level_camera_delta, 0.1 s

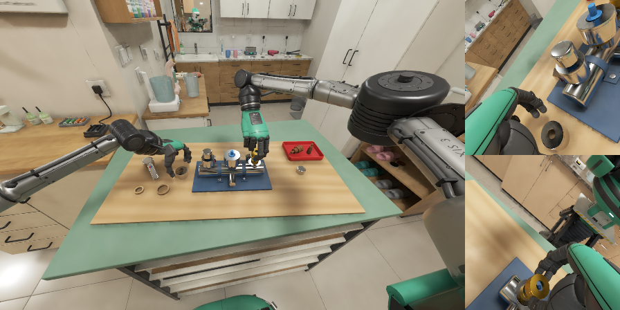R 87 337 396, 0 100 2, 25 2 -97, 29, tips 15 24 124, 24 68 126, 6 68 125, -10 42 56, -22 42 51. L -181 406 389, 1 100 0, -42 1 -91, 64, tips 15 -7 124, 24 -86 125, 6 -86 125, -10 -41 66, -22 -39 59. Base. Head -11 36. Camera 1334, 1 67 75, 100 -2 0

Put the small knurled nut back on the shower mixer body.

R498503500500500500485t502516496i499492498m500493498r500500500l500500500 L500499500500500500501t500499500i500500500m500500500r500500500l500500500 B500500500
